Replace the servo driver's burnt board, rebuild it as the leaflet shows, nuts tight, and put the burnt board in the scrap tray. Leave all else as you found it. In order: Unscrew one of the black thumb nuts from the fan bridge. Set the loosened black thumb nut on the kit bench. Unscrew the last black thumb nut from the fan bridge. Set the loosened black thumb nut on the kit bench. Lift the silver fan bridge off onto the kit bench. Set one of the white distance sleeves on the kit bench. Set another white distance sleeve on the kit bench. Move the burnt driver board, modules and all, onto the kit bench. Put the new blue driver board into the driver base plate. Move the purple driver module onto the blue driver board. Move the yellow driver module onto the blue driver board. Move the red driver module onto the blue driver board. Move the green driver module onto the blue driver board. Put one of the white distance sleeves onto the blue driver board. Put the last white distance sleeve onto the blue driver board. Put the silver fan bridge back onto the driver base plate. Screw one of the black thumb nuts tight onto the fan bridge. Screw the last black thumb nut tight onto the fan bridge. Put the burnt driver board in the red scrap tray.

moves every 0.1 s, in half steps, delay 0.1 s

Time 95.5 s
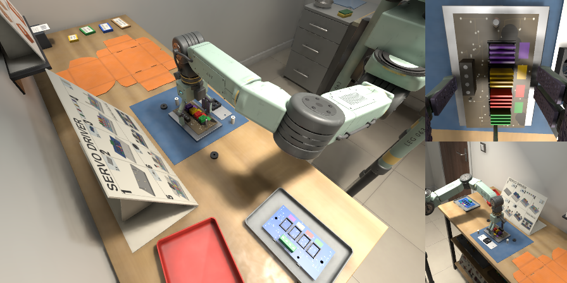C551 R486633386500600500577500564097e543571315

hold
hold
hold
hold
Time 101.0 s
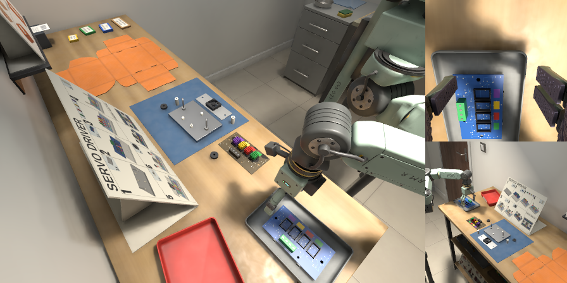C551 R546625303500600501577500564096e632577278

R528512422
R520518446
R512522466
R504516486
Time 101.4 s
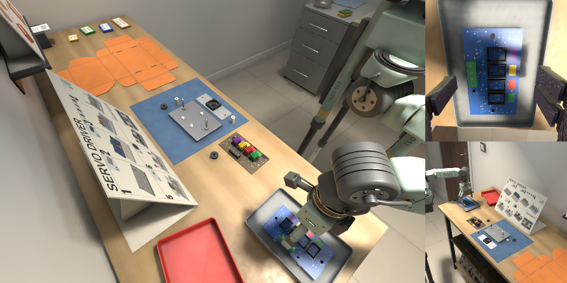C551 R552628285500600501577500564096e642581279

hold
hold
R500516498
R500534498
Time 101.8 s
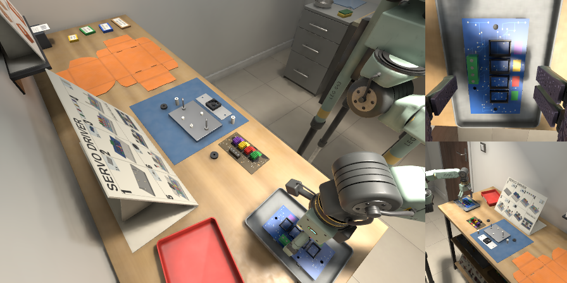C551 R552629284500600500577500564096e642582279

R502540498
R502534500
R500520502
hold
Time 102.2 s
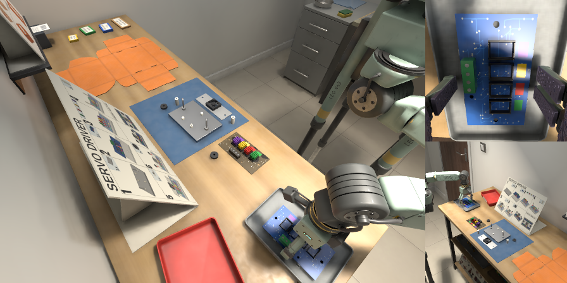C551 R553637284500600500577500564096e643585279

hold
hold
R500500500500500500481
hold
hold
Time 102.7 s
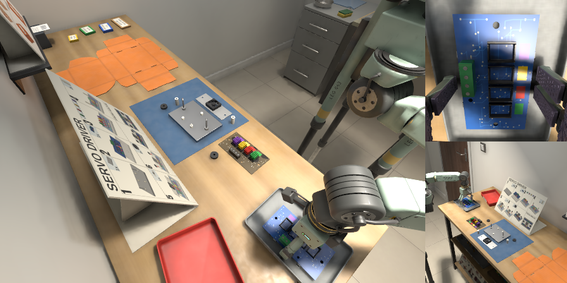C551 R553637284500600500577500564094e642585279

hold
hold
hold
hold
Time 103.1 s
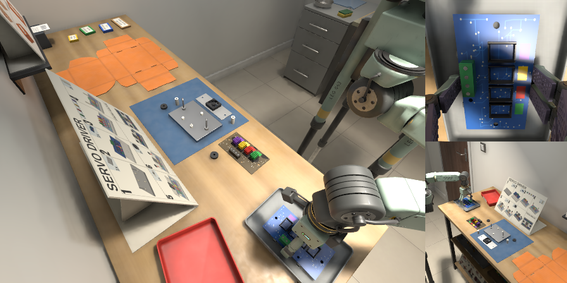C551 R553637284500600500577500564085e642585279

R500500500500500500490
hold
hold
hold
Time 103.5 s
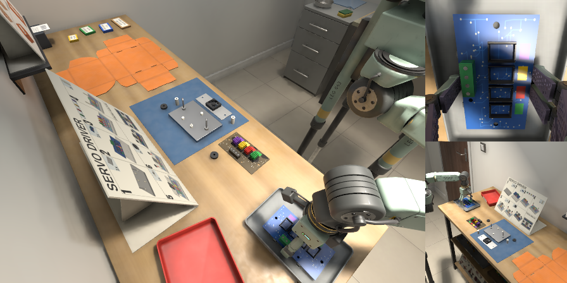C551 R553637284500600500577500564085e642585279

hold
R500488500
R500474500
R500450500
R496430504
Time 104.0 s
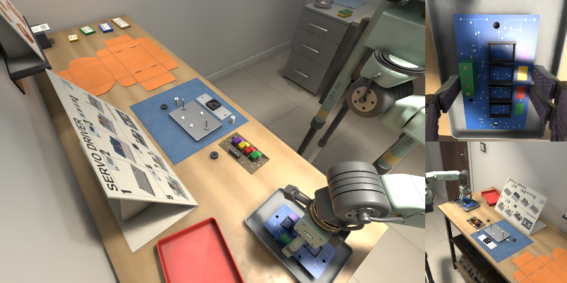C551 R553633284500600500577500564085e642584279

R486418520e482436506
R474420542e472418510
R458442566e454434504
R448472580
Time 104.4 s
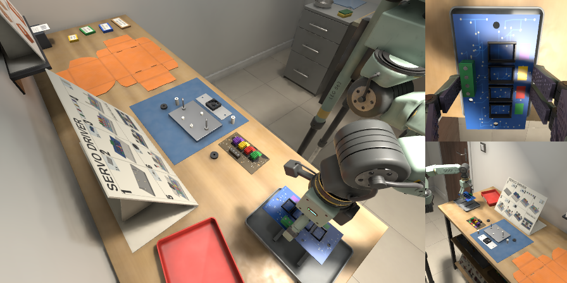C551 R549616290500600500577500564085e639571281

R442492588
R442498590e420490492
R444500590e414496496
R444500588
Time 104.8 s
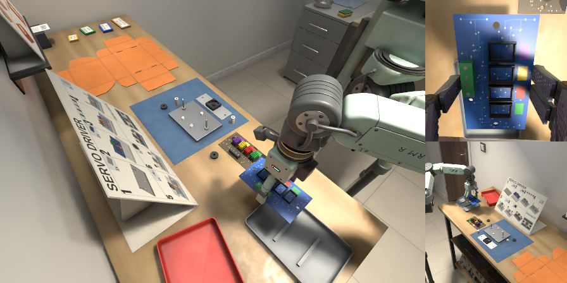C551 R536614310500600500577500564085e622564280

R442500588
R440500590
R442500590
R444500588e404496524
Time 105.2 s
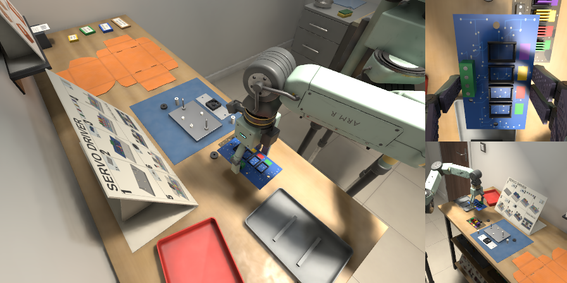C551 R521614332501600500577500564085e597560283

R444498588500500502500e402502528
R442500590e402502536
R442500588e402520538
R442500590e402522546
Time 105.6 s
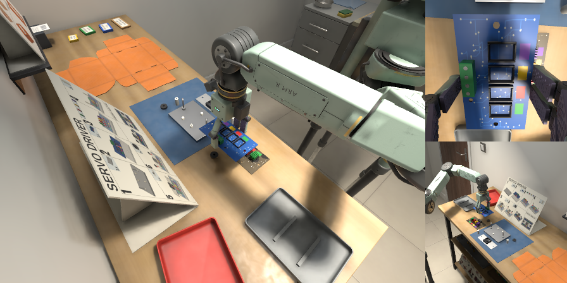C551 R509614352500600500577500564085e574561291

R444500586
R444500588
R442500590
R442504588
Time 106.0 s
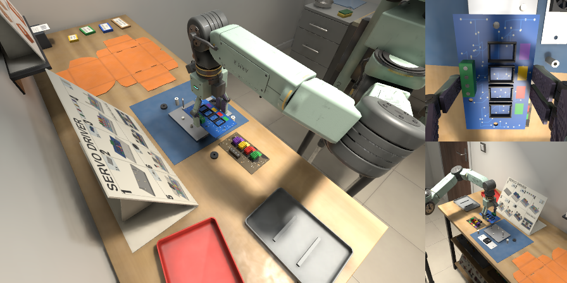C551 R498614369501600500577500564085e560562300

R448512578
R456520566
R472530542
R488534518
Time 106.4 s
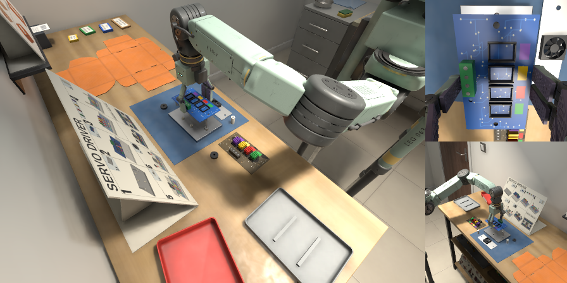C551 R487619386501600499577500564085e545563317

R496522502
hold
hold
hold
hold
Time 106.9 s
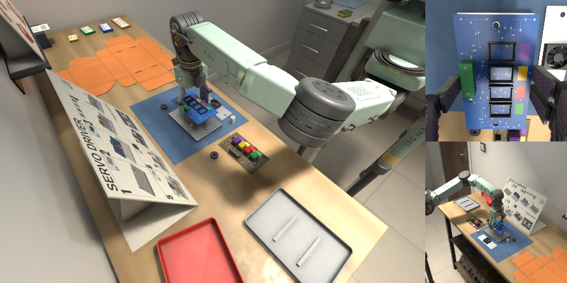C551 R486621386500600500577500564085e544565317

R500502500
R500506500
R500510500
R500510500
R500510500
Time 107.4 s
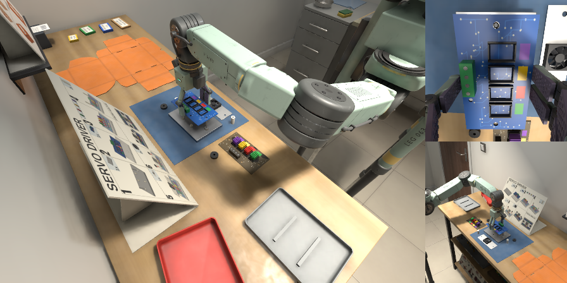C551 R486623386500600500577500564085e544565316

R500510500
R500510500
R500510500
R500512500
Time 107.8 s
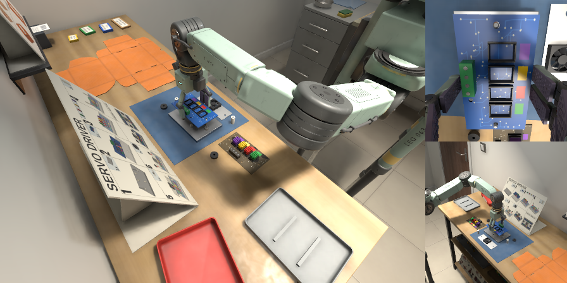C551 R486625386500600500577500564085e544566316

R500510500
R500510500
R500510500
R500510500
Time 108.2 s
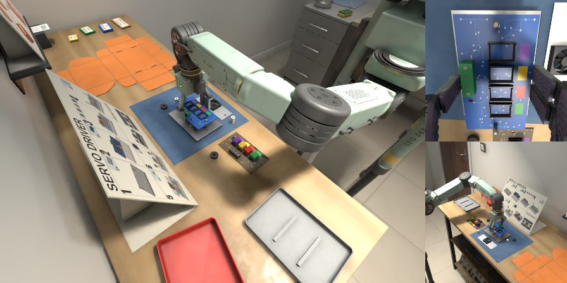C551 R486628386500600500577500564085e543568316

R500510500
R500510500
R500512500
R500512500
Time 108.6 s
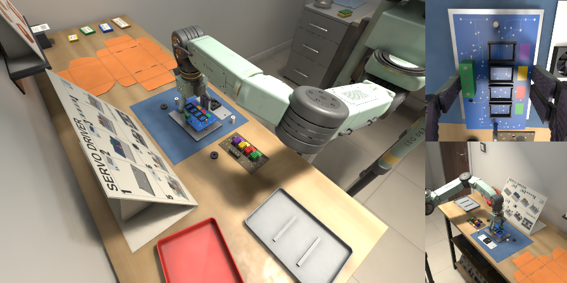C551 R486630386500600500577500564085e543568316

R500510500
R500510500
R500510500
R500510500
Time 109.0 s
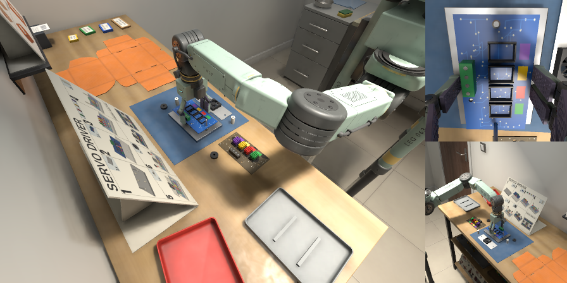C551 R486633386500600500577500564085e543570316

R500508500
hold
hold
R500502500500500500512
hold
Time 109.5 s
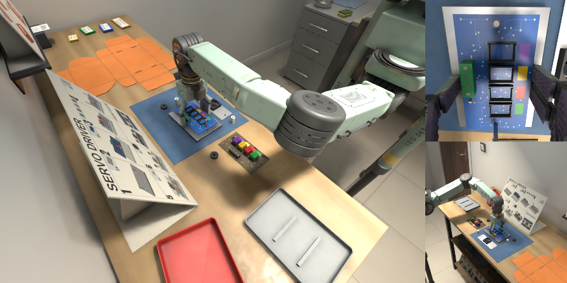C551 R486634386500600500577500564085e543570315

hold
hold
hold
hold
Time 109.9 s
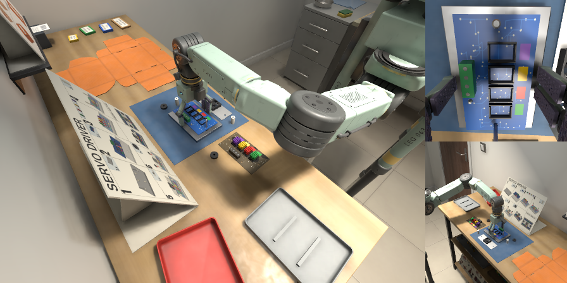C551 R486634386500600500577500564097e543570315

R500492500
R500478500
R500464500
R500454500
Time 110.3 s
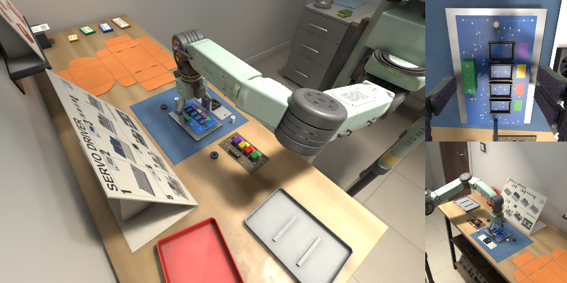C551 R486629386500600500577500564097e543568316

R500456500
R500464500
R500478500
R500490500
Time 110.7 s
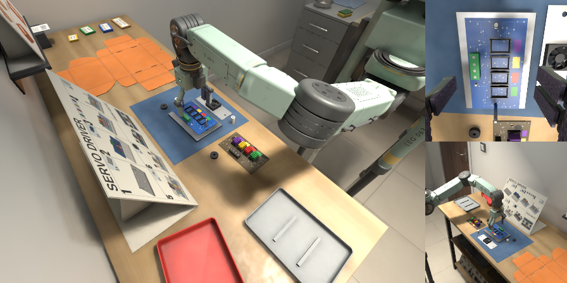C551 R486622386500600500577500564097e544565316

hold
hold
R512488492500500500460
R526478482500500500460
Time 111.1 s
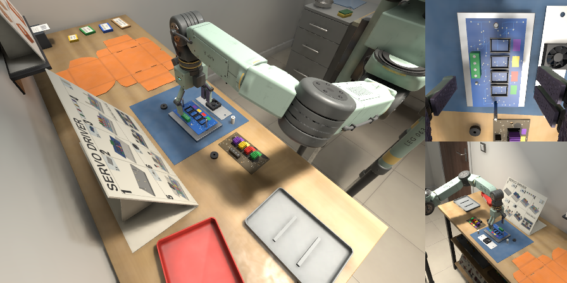C551 R487621386500600500577500564097e544565316

R546478466500500500460
R562486454500500500460
R574494446500500500460
R582500442500500498460
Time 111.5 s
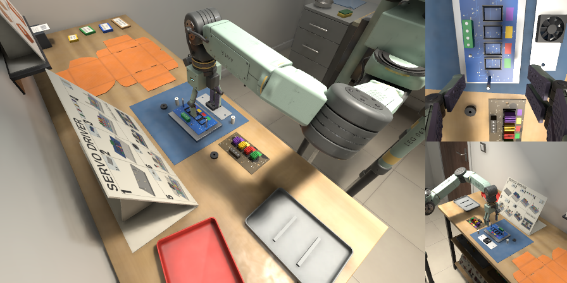C551 R498617378499600500577501564074e552562308

R584504440500500498461
R582512442
R570530450
R550544464e542528462
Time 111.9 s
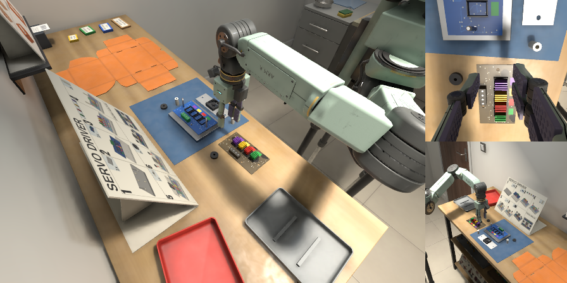C551 R517620365499600500577501564033e572562292

R530548478
R512538490
R504522498
hold
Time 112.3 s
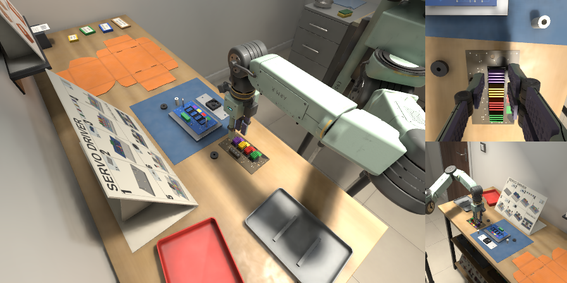C551 R521628362500600500577500564030e575567288

hold
hold
R500514500
R500530500
R500534500
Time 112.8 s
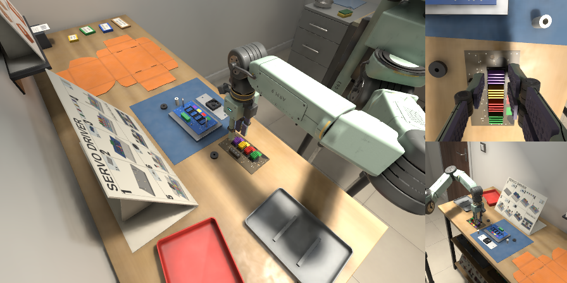C551 R521629362500600500577500564030e574567288

R500528500
R500516500
hold
hold
